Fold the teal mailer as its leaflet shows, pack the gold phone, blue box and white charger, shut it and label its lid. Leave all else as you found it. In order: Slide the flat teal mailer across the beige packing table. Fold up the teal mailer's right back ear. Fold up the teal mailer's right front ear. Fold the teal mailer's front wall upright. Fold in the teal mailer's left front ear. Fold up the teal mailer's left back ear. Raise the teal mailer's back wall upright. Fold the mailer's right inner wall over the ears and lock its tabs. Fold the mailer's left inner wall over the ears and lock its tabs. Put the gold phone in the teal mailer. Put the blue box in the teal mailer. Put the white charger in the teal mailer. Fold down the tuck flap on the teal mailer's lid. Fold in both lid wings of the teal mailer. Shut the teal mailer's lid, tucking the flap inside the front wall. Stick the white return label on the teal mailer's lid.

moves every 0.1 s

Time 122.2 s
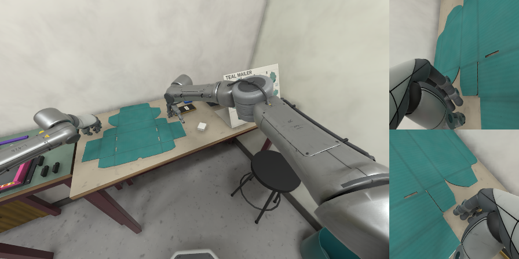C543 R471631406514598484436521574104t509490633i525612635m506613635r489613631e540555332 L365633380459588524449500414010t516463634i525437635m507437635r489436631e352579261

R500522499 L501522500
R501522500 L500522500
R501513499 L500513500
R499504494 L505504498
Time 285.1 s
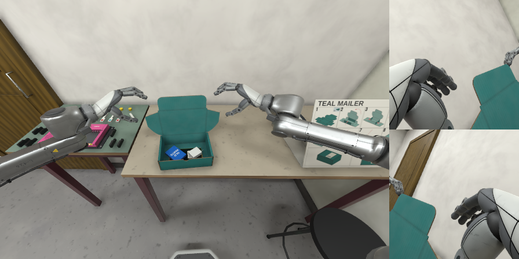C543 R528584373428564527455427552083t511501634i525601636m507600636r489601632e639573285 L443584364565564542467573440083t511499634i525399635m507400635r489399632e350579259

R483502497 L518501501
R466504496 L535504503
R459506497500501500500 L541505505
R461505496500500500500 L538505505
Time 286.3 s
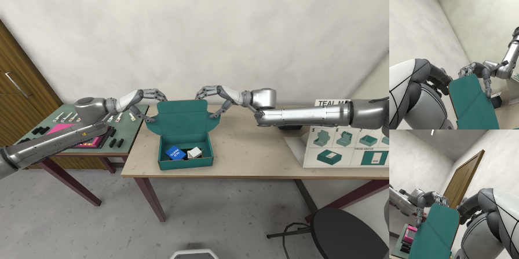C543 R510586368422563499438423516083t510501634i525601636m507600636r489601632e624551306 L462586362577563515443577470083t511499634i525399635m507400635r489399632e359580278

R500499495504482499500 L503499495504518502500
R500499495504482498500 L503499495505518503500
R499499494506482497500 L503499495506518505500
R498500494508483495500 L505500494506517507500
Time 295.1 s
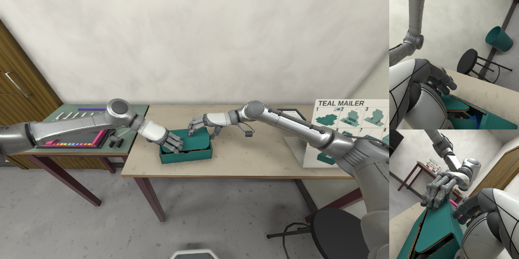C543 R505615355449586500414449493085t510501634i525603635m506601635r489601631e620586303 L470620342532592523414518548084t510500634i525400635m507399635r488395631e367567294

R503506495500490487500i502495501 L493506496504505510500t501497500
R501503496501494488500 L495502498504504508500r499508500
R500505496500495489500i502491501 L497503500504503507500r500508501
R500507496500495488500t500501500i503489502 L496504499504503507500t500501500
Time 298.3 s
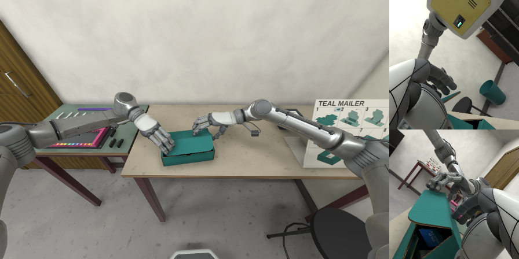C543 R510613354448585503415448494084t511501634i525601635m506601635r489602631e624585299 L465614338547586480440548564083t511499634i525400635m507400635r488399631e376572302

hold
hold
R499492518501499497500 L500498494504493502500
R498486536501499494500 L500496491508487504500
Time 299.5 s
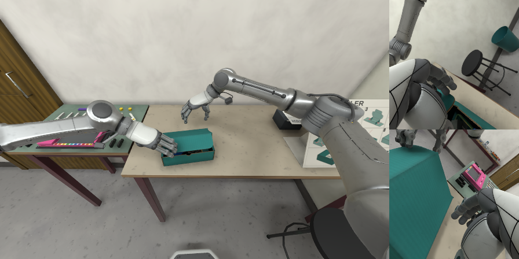C543 R499612381496599510401498485084t511501634i525601635m506601635r489602631e595565325 L467612332534591524411522540083t511499634i525400635m507400635r488399631e360560285

R474518510503499490500
R471528500
R475530495
R482529494
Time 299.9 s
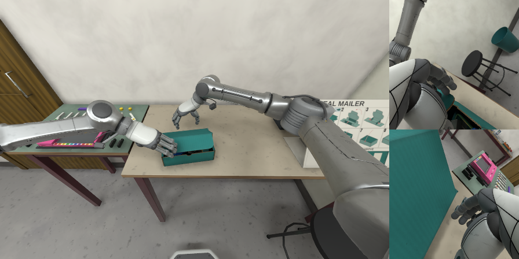C543 R488623382502599511401504484084t511501634i525601635m506601635r489602631e582568329 L467612332534591524412523541083t511499634i525400635m507400635r488399631e360560284

R492526494500500501500 L502498498
R500522494
R503511495 L501505501
R502501497 L500513505
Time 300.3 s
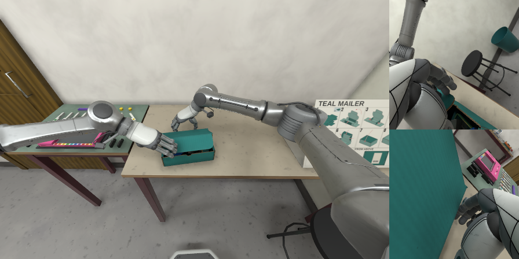C543 R487630380501599511401503484084t511501634i524601635m506601635r489602631e581574328 L467614332534591524412523541083t511499634i525400635m507399635r488399631e360561285

L499516508
L499513511
L499510513
L499507513
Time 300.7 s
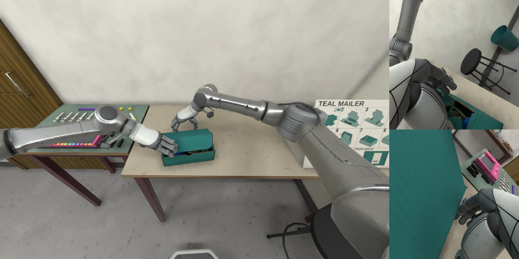C543 R487630380501599511401503485084t511501634i524601635m506601635r489602631e581574329 L466619338535591523412523541083t511499634i525400635m507400635r489397631e362565287

L500504509
R501499499
Lr499503501
Lr498504501
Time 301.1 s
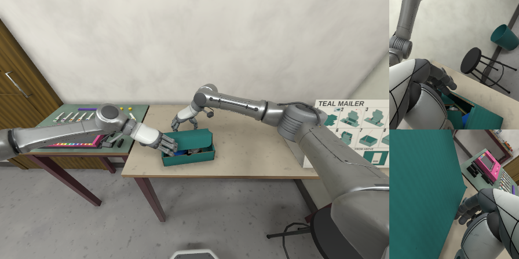C543 R487630380501599511401503485084t511501634i524601635m506601635r489602631e581574329 L466620339535591524412523541083t511499634i525400635m507400635r490397631e363566288

L501501500
L501508499
L502516497r498505500
Ri502500500 L502520495
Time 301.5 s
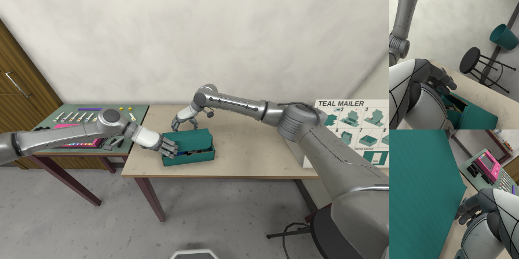C543 R487630380502599511401503485084t511501634i524601635m506601635r489602631e581574329 L466624338535591524412523542083t511499634i525400635m507400635r489398631e363568287

L502519494
L501511496
Lr499504501
L501500499
Ri501501500 Lr500504501
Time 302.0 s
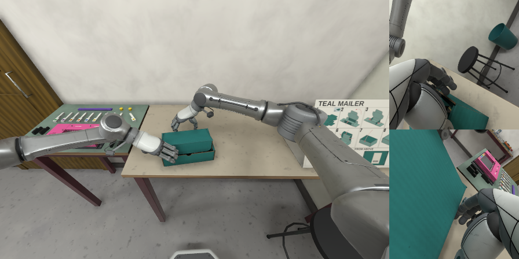C543 R487630380501599511401503485084t510501634i525601635m506601635r489602631e581574329 L466628337535591524412523541083t511499634i525400635m507400635r488399631e363571287

R501497499 Lr500504501
R502488499501500498500e498488503
R503479498501500496500
R503476493501500496500
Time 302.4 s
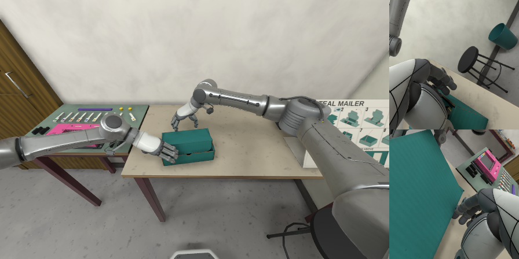C543 R488625380505599512401507485084t510501634i526602635m506601635r489602631e581569329 L466628337535591524412523541083t511499634i525400635m507400635r488399632e363571287

R503480486i499500500
R503486480
R504491475i502499500
R507494472i503500500 Lm499501500
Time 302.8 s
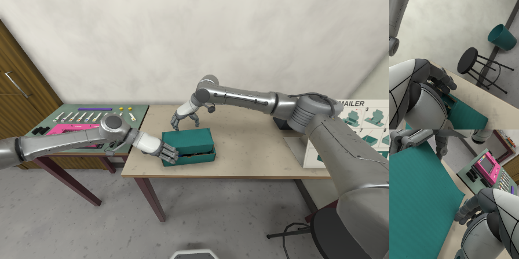C543 R490619373507599514401509487082t510501634i518599635m506601635r489602631e586566328 L466628336535591523412523543084t511499634i525400635m508397635r491397631e363571286

R508495470
R508495469i508504500 Lr497507501
R507496469i511506500 Lm496504500r494509502
R503497474i514507500m502503500 Lm494505501r492511503
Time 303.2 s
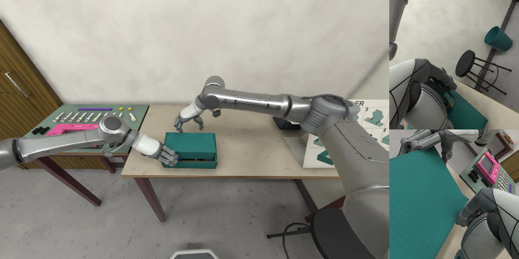C543 R494617367508599515401509491079t510501634i513595635m502598635r488601632e593565326 L466628334536590525415521547085t511499634i525400635m512395634r496392629e362571286

R498499480i516509500 Lm492507501r490513504
Ri519510499m502504500 Lm491508501r490515504
Ri521510499 Lr489517504
Ri523511499 Lm490509501r489518504
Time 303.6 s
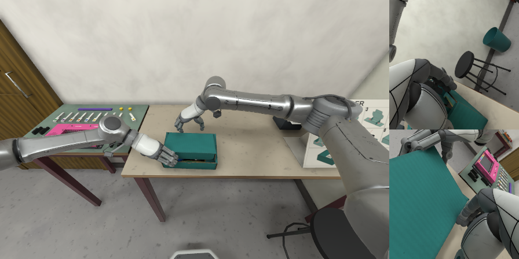C543 R495617366508599515401509493080t510501634i513596635m502599635r488602632e594565325 L466628334537590525415521549085t511499634i525400635m512396635r494393629e362571285

Ri525511499 Lm490510501r489519504
Ri527511498 Lm490511500r490519504
Ri529511498 Lm490511500r491519504
Ri529511498m502502500 Lm491511500r491519503
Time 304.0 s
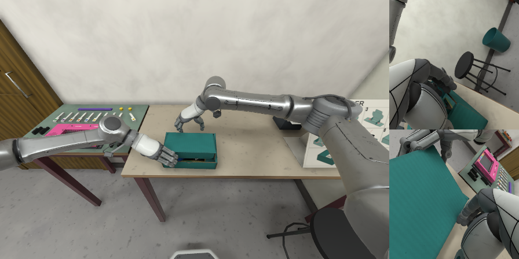C543 R495617367509599515401510493082t510501634i513598635m501600635r488602631e594565325 L466628333537589525416521550084t511499634i525400635m510397635r491396631e362571285

Ri529511498 Lm491511500r491519503
R495500487i530511498 Lm490511500
R497503494m502500501 Lm490512500r493517502
R503507509i511499499m502500500 Lm495507500r498509500
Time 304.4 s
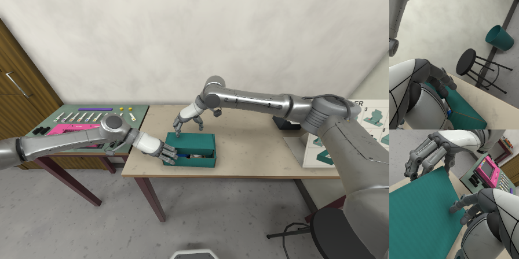C543 R494616366506599513401507488089t510501634i536610633m503602635r489602631e594565326 L466628337535590524413522544082t511499634i525400635m502402635r483412634e363571287

R504508512i505496500 Lm496506500r500507499
R504509512i501493502m502500500 Lm497504500r500499499
R504510512i498490503 Lm499502500r500495499
R504513511i495488503 Lm501499500r500492499
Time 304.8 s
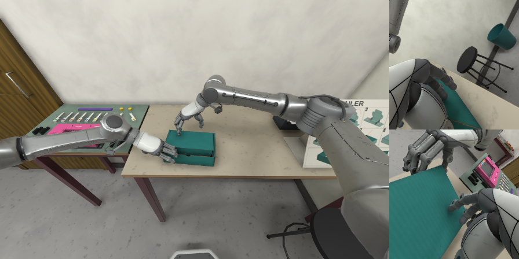C543 R494618371504599512401506485088t510501634i539609633m506602635r489602631e592566327 L466629337534591524412522542080t511499634i525400635m500406635r484412633e363571287

R504516509i492488503m501500500 Lm503496500r500492499
R505518509501500497500i491487503e493504502 Lm505494500r501494499
R505520509i491485503 Lm505495500r501492499
R505521510i491484503 Lm504497500r501491499
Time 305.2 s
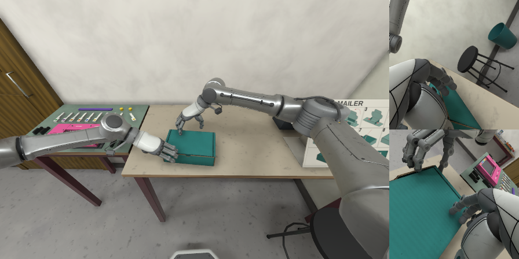C543 R494622375503599511401505484087t510501634i534606634m507602635r489602631e590568328 L466628338534591524412522541083t511499634i525400635m505400635r486403632e363571288

R505519511i491484502 Lr502493499
R506519509i490483502 Lr502497500
R505518507i490482502m499499501
Ri489481502 Lr501501500
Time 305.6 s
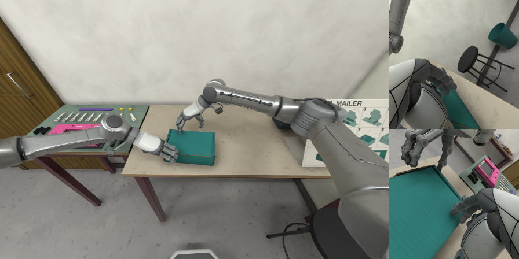C543 R495622377500599510402502483086t510501634i530605635m507602635r489602631e589569329 L466628338534591524412522541083t511499634i525400635m507399635r488398632e363571289

Ri491480502m498498501
Ri491480501 L499499500
R503512502i491480501m499499501 L490490490
R502504499i490479501 L480479479
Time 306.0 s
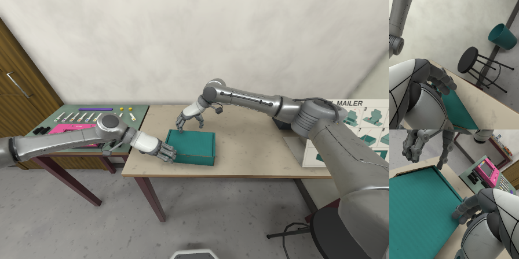C543 R494622376501599510402502483084t510501634i523601635m506601635r489602631e589569328 L463625335534591524411522541083t511499634i525400635m507399635r488399631e361570286

R504493495m499499501 L473466480
R508480492i496485501 L472460487
R512466490i502503500m500501500 L483471493
R515461489i504514500 L496489496
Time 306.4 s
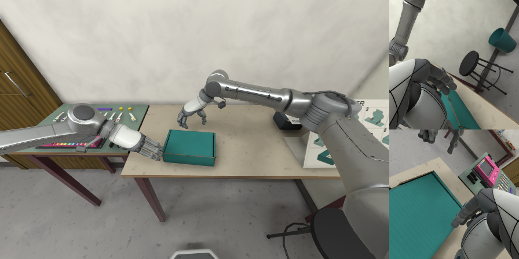C543 R498612372506599512401508485077t510501634i519588636m506601636r489602631e593563326 L454613329534591524411522541083t511499634i525400635m507399635r488399631e354559274

R511475493i505515499 L502500499
R504491498i504510499
hold
Rm501500500
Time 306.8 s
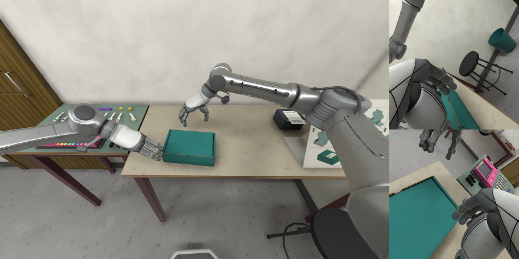C543 R500608371507599512401508485084t511501634i524601635m506601636r489602631e595559325 L454613329534591524412523541083t511499634i525400635m507399635r488399631e354559274

hold
hold
R502499499e498498501 L502499498
R503499499e500498500 L503499499
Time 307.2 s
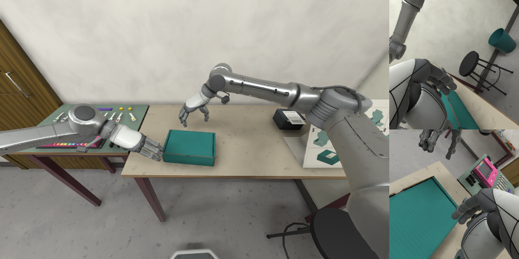C543 R500608371507599512401509485084t510501634i524601635m507601636r489602631e595559326 L454613329534591524412523541083t511499634i525400635m507399635r488399631e354559274

Re500499500
hold
hold
hold
R509485501501508503500 L519497509499494496500t501496500i500504500m500503500r500503500
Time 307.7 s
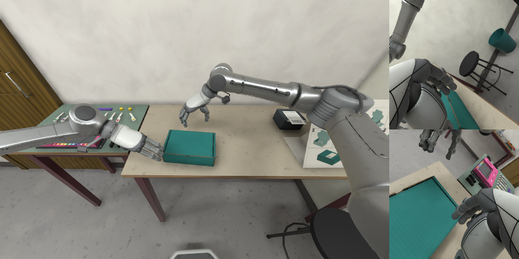C543 R500608371507599512401508485084t510501634i524601635m507601636r489602631e596558325 L454613329534591524412523541083t511499634i525400635m507399635r488399631e354559275

R516471503501515506500 L537495519498487492500t501493500i500508500m500506500r500506500
R520466504501517508500 L546494523497485491500t502490500i500510500m500509500r500509500
R520466505501518508500 L546495523498484490500t502490500i500511500m500510500r500510500
R519466505501518508500 L545495523498484490500t502490500i500511500m500511500r500511500
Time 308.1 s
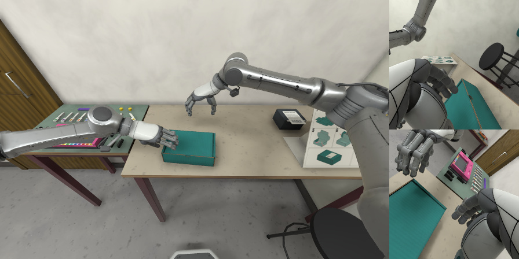C543 R507595373500599513400498510084t510501634i524601635m507601636r489602631e606554320 L472612339540587528409535521063t512489634i525411635m507409635r489409631e360566284

R518465504501517508500 L543494523498484490500t502489500i500511500m500511500r500511500
R518466504501517507500 L544494523498484490500t502490500i500510500m500511500r500511500
R518466504501517507500 L544495523498484490500t501491500i500510500m500511500r500511500
R518466504501517508500e516488487 L544495523499484490500t501492500i500504500m500505500r500505500
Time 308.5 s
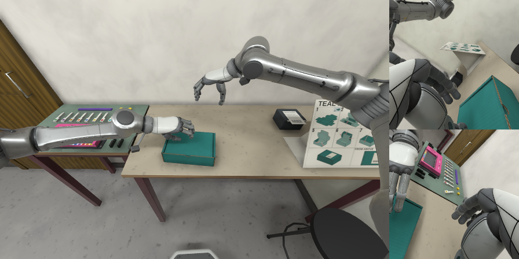C543 R515580376492598516407487535084t510501634i524601635m507601636r489602631e615549314 L490609350545583534413548498036t514476634i525424635m507423635r489423631e370568296

R518466504501518508500e515488487 L545494523499484490500t500498500i500504500m500505500r500505500
R518467504501518507500e513489488 L545494522498484490500t500498500
R517467503501517507500 L544494522498484490500t500498500r500502500
R517466504501517507500 L544494522498484490500t500496500i500502500
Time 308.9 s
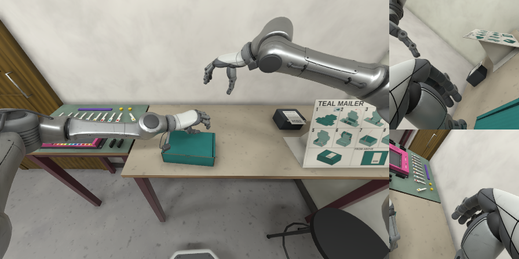C543 R522565378486597520422477558084t510501634i524601635m507601636r489602631e622544308 L509607361548577542423560477028t515472634i525428635m507428635r489428631e385564310

R517465504501518507500 L544494523498483490500t500501500i500500501
R517465504502518507500 L544495523498483491500t500501500i500500501
R516468503502516507500 L544495523499484491500t500500501
R509481501501510504500 L544495522499484490500i500500499e554518517
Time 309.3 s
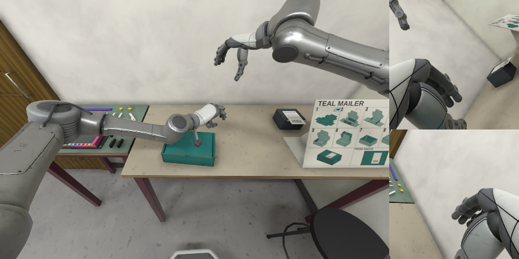C543 R529551381481595526443468575084t510501634i524601635m507601636r489602631e625540304 L528605372547572550440568458028t515472634i525428636m507428635r489428631e405567321

R502493500 L541495520498485491500
L525496512499490494500t500499500
hold
L499498499
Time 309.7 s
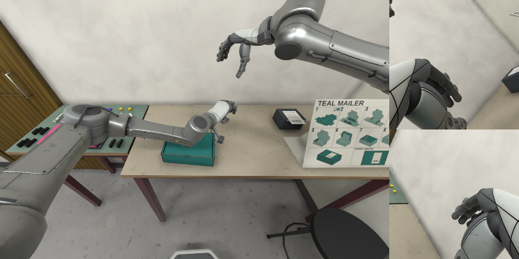C543 R530549381481594527446467577084t510501634i524601635m507601636r489602631e625539303 L539604378546570555453572449026t515471635i525428635m507428635r489428631e418571324

hold
hold
hold
R499500499 L499499500
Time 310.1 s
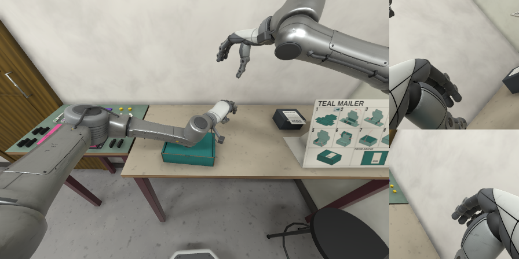C543 R530549381481594527445467577084t510501634i524601635m507601636r489602631e625539303 L540604378546569556453572449026t515470635i525428635m507428635r489428631e419572324

L498499500
hold
hold
hold
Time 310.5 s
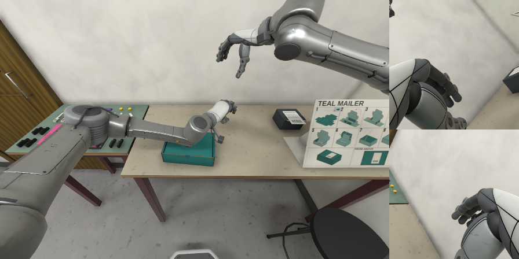C543 R530549381481594527445467577084t510501634i524601635m507601636r489602631e625539304 L540604378546569556453572449026t515470635i525428635m507428635r489428631e419572324

L499499499
B502496496
B508487485
B515474471
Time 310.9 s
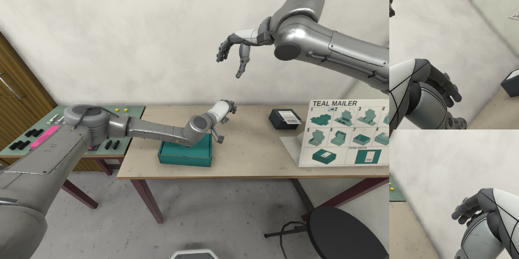C543 R530549381482595527445467577084t510501634i524601635m507601636r489602631e625539305 L540603379547569556454573449026t515470635i525428635m507428635r489428631e419572323

B521462458
B525454450
R506500500 B526452448
B524455452
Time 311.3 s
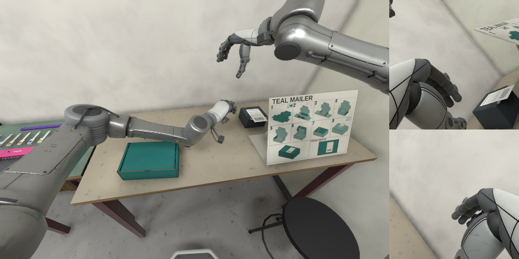C543 R530550381481595526446467577084t510501634i524601635m507601636r489602631e620539303 L539605378546569555453572449026t515470635i525428635m507428635r489428631e413572320

B520463460
B513476473
hold
hold
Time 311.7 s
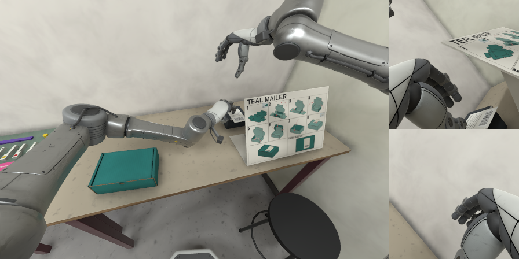C543 R528549380480594527445467577084t510501634i524601635m507601636r489602631e622539303 L538604378546569556453572449026t515470635i525428635m507428635r489428631e416572323

hold
hold
hold
hold
